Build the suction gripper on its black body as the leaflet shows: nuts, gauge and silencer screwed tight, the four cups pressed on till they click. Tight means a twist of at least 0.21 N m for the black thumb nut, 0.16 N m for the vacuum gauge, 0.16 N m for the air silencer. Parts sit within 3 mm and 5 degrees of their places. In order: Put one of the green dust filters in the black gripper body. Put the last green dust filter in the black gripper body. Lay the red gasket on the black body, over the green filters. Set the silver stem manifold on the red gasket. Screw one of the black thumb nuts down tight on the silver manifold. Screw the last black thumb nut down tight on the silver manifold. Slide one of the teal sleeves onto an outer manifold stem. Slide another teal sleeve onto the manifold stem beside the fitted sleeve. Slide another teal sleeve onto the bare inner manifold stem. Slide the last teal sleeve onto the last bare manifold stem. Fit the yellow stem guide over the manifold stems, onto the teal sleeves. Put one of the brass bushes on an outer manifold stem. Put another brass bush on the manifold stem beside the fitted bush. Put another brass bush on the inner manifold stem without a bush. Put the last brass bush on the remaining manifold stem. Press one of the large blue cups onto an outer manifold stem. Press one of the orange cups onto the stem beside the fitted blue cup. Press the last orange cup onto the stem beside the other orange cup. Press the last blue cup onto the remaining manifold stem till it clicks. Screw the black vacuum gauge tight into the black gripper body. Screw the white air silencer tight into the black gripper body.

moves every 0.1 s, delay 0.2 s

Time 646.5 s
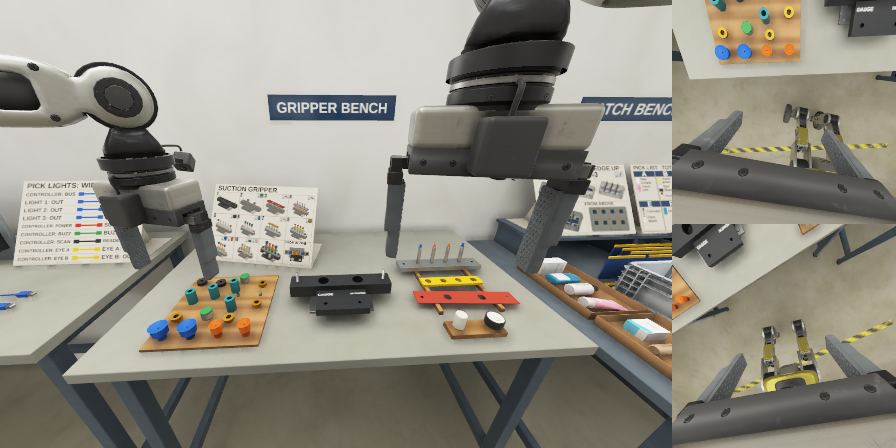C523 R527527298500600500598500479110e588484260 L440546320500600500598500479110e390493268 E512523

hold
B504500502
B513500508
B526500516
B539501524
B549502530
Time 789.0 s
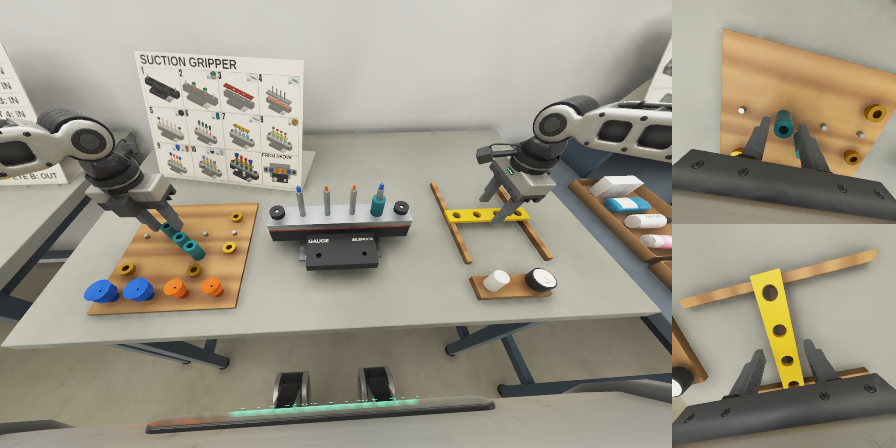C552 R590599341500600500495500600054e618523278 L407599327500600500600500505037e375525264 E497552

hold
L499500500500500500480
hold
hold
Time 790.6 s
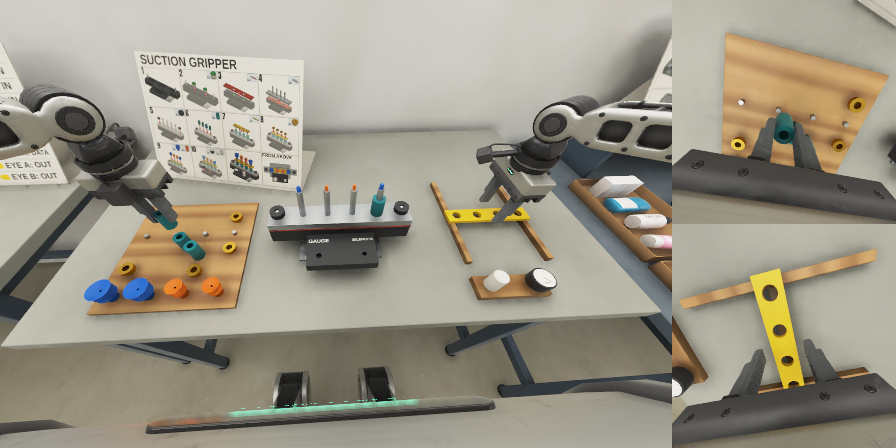C552 R590598341500600500495500600054e618523278 L413586327500600500600500505024e376520265 E497552

L547470500
L549473500
L550475500e523482527
L550476501e526481527
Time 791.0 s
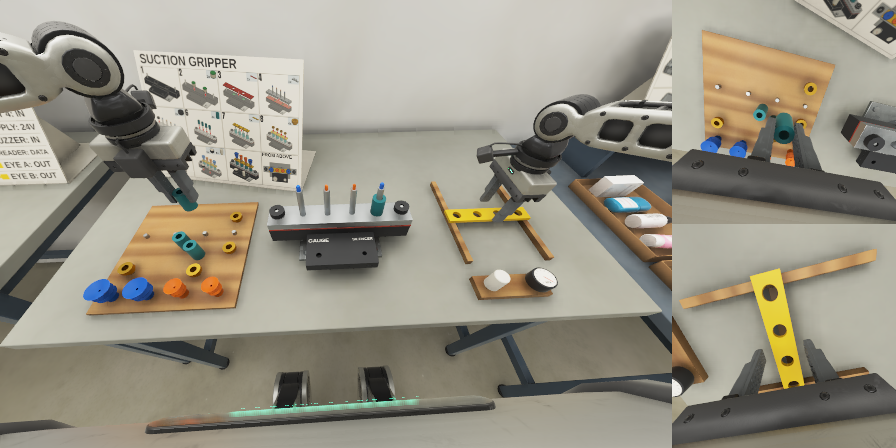C552 R590598341500600500495500600054e618523278 L433572327500600500600500505024e382514275 E497552

L551477501e529481526
L551479501
L552480501
L553482501
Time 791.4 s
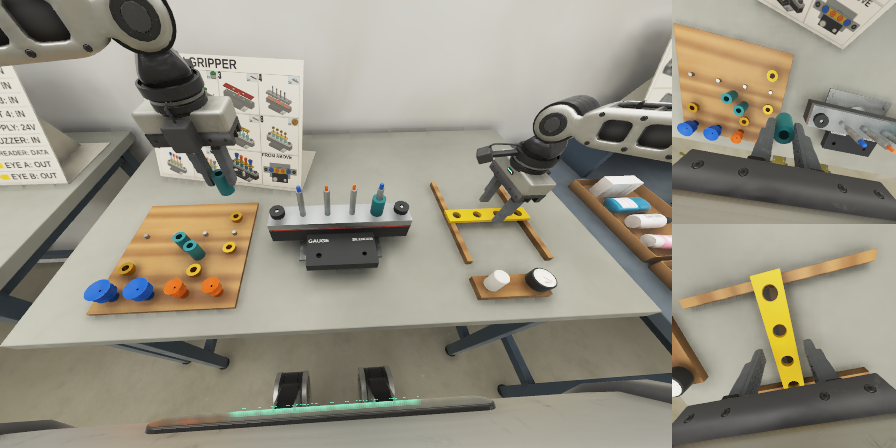C552 R590598341500600500495500600054e618523278 L455562327500600500600500505024e395506287 E497552

L553484501
L554486501
L554487501e546488516
L554491500e547489513
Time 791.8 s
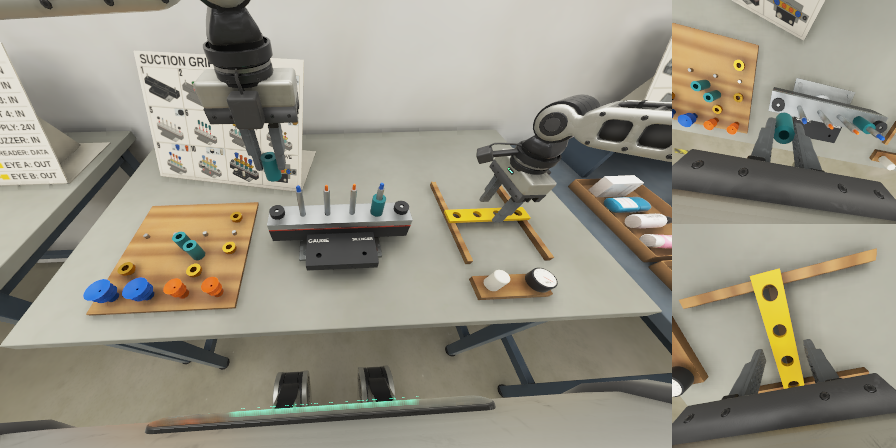C552 R590598341500600500495500600054e618523278 L475556328500600500600500505024e408502294 E497552

L552495500
L544501500
L534507501
L522512501
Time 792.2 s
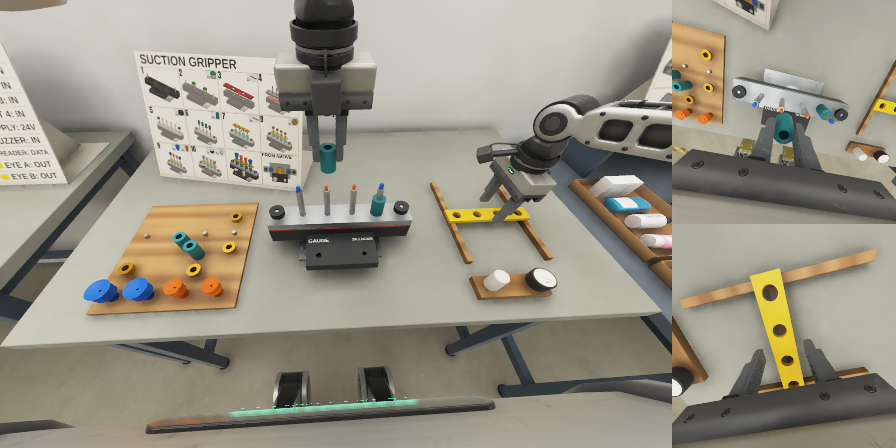C552 R589598341500600500495500600054e618523278 L500553328500600500600500505024e432499302 E497552

L513515500
L506515500
L501512500
L499507500
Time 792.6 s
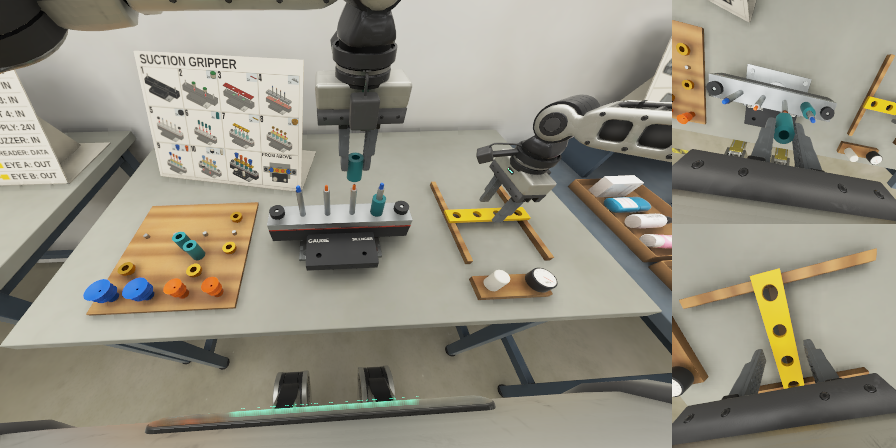C552 R590598341500600500495500600054e618523278 L507559328500600500600500505024e438502303 E497552

hold
L500500500
hold
L500500500
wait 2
L500503500
L500507500
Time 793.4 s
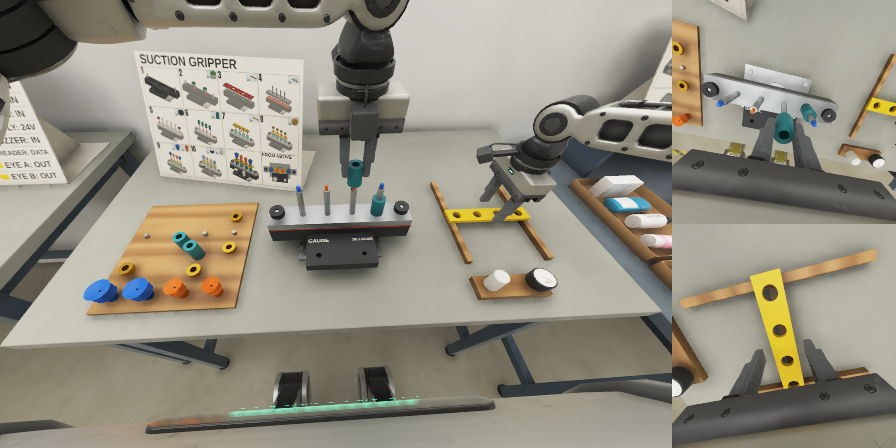C552 R590598341500600500495500600054e618523278 L506560328500600500600500505024e438503304 E497552

L500509500
L500508500
L500507500e501500500
L500507500
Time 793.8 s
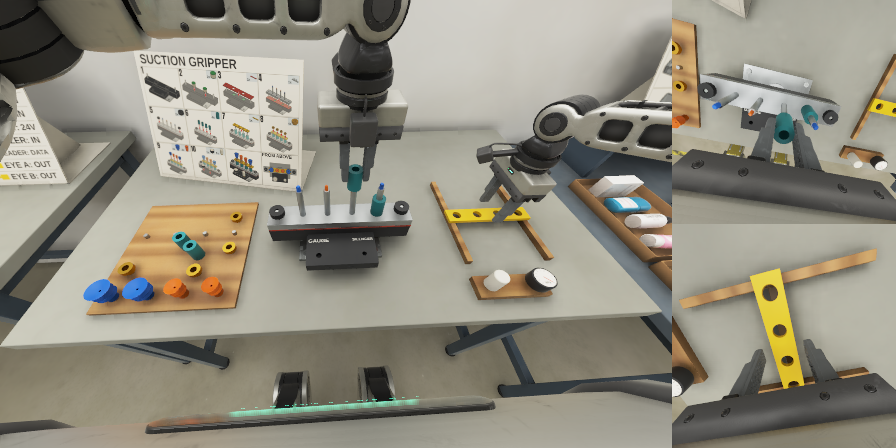C552 R590598341500600500495500600054e618523278 L506563328500600500600500505024e438504304 E497552

hold
hold
hold
L500510500
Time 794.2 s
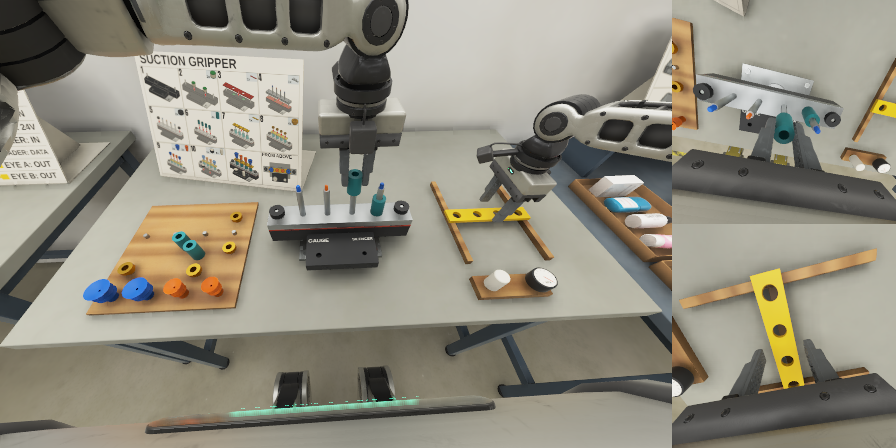C552 R590598341500600500495500600054e618523278 L506565328500600500600500505024e438504304 E497552

L500521500
L500528500
L500529500
L500524500
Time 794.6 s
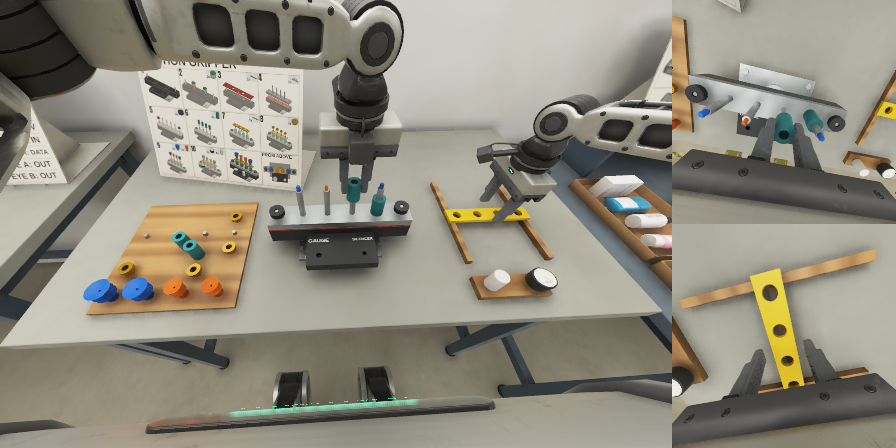C552 R590598341500600500495500600054e618523278 L506573328500600500600500505024e438508305 E497552

L500516500
L500508500
L500503500
hold
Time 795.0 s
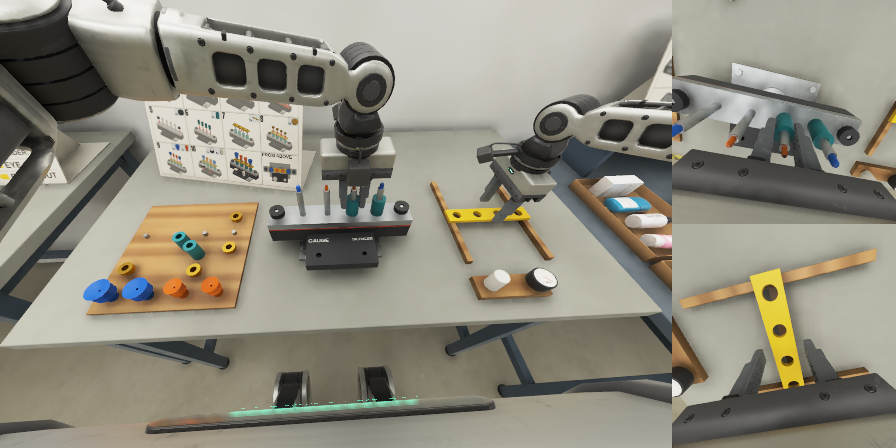C552 R590598341500600500495500600054e618523278 L506581328500600500600500505024e439512306 E497552

hold
L500500500500500500513
hold
hold
hold
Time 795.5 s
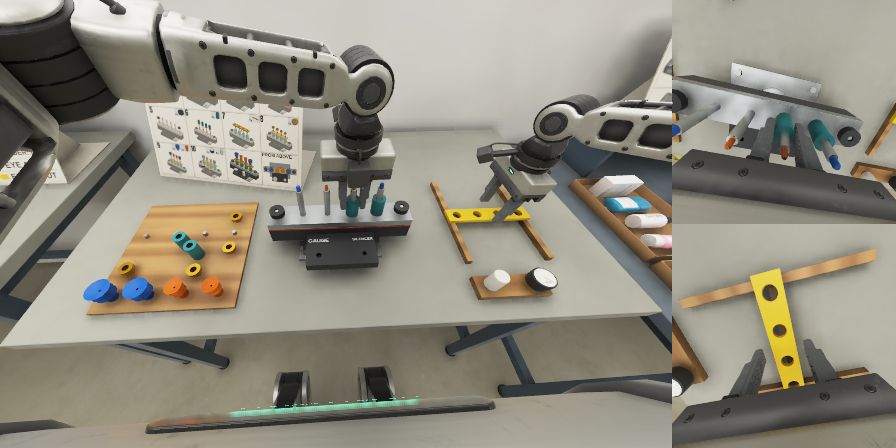C552 R590598341500600500495500600054e618523278 L506581328500600500600500505037e439512306 E497552

L500494500
L500482500e501489498
L499472500e499482496
L496466499500499500500
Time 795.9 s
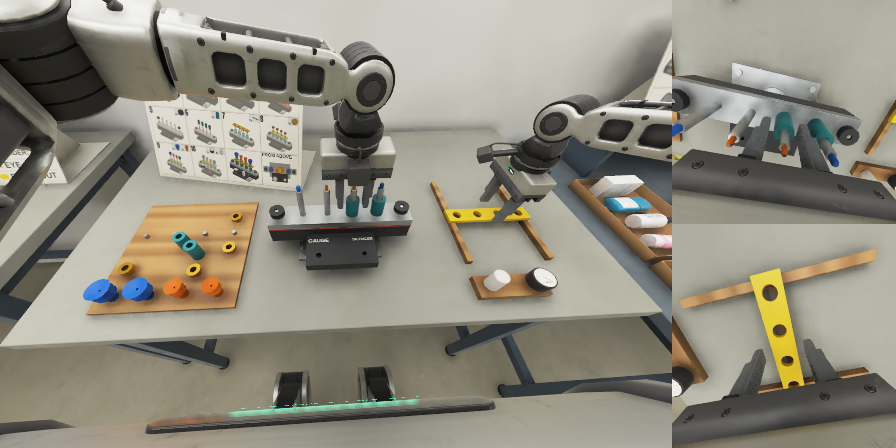C552 R590598341500600500495500600054e618523278 L506577328500600500600500505037e439510306 E497552

L490465499
L483467498500498500500
L474472495500497500500
L465477494500495500500
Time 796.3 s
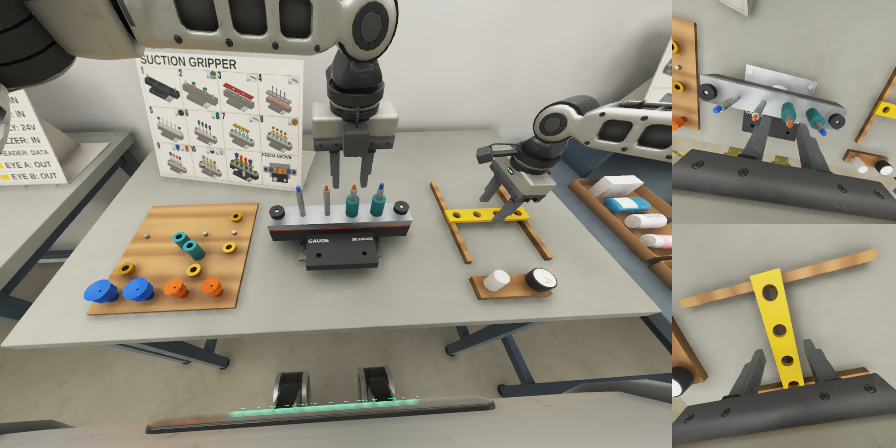C552 R590598341500600500495500600054e618523278 L502563327500600500600500507037e434503303 E497552

L458482493499494500500e462489486
L452488492499494501500
L448494491500494501500
L447500491500494500500
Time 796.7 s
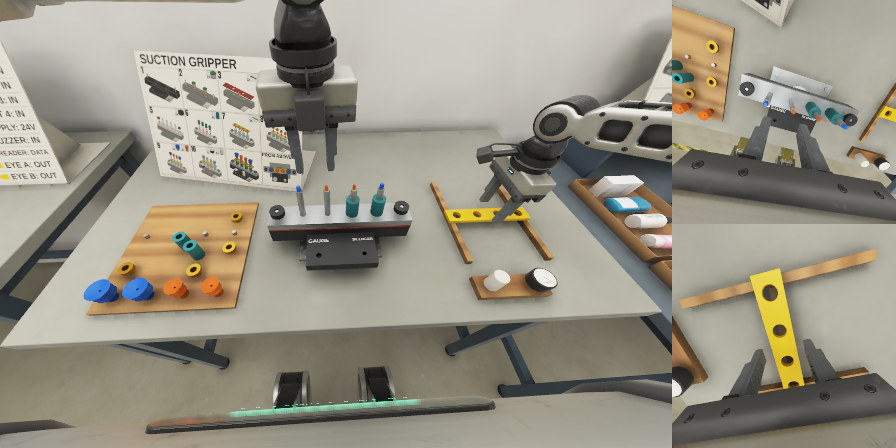C552 R590598341500600500495500600054e618523278 L485555324500600500599500515037e417498297 E497552

L448505491499494500500
L449509492499494501500e459508474
L449513492500494501500e461509471
L450516491500494500500
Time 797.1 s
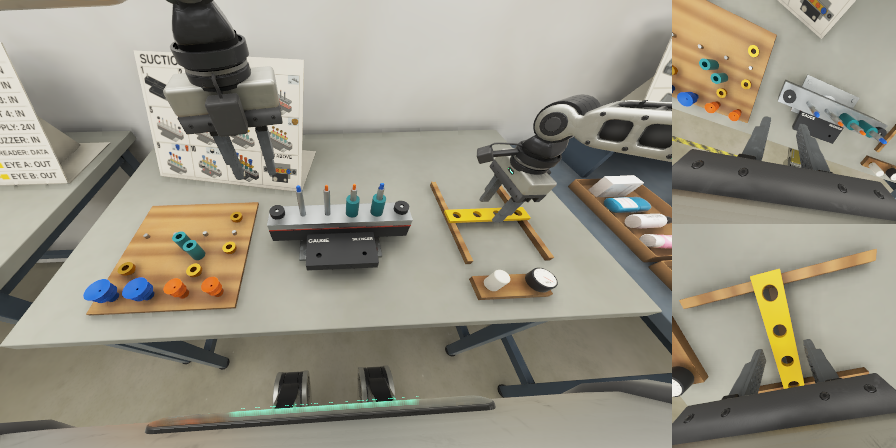C552 R590598341500600500495500600054e618523278 L465556321500600500597500522037e402501290 E497552

L452521492500494500500
L454525492499494501500
L457530493499494501500
L460534493500495500500
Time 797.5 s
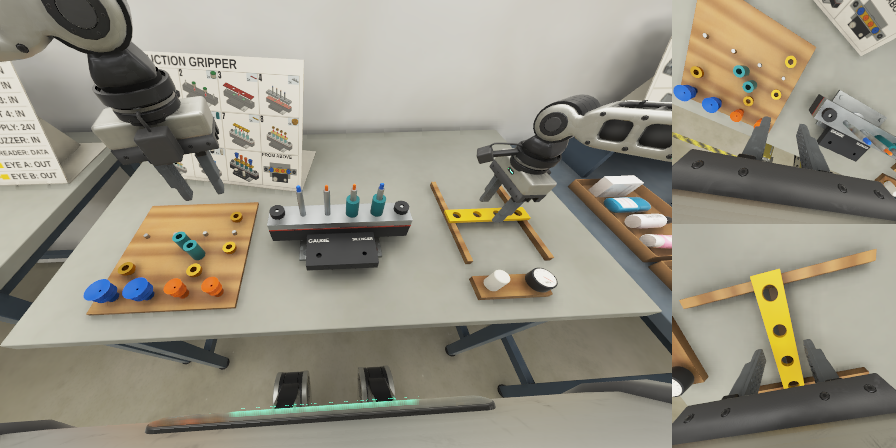C552 R590598341500600500495500600054e618523278 L443563317501600500595499531037e386507277 E497552

L467537494500496500500
L475539496500497501500e490515485
L484536498500498501503e494510491
L492529499e497507496
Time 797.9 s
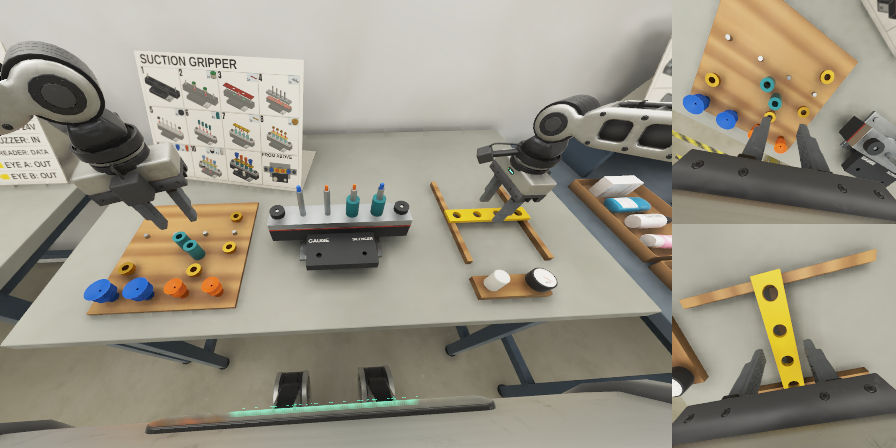C552 R590598341500600500495500600054e618523278 L427581314500600500592500538037e376518264 E497552

L497521500
L499515500
L500509500
L500504500
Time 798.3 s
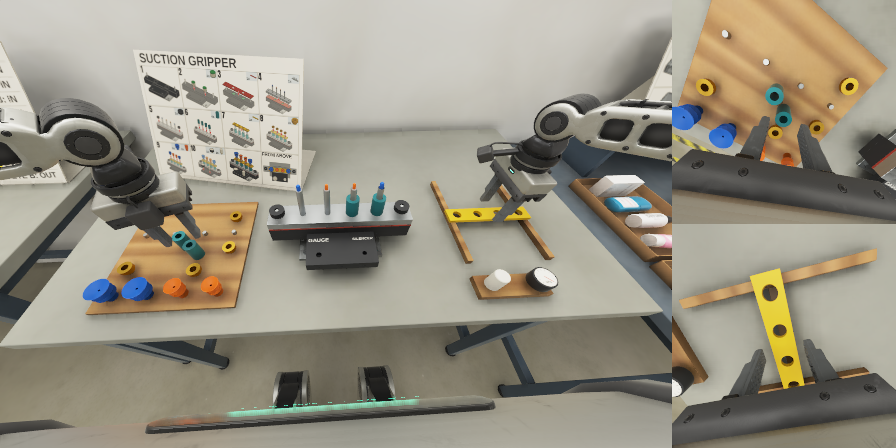C552 R590598341500600500495500600054e618523277 L424591314500600500592500539040e375520263 E497552

hold
hold
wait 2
L500509500
L500518500
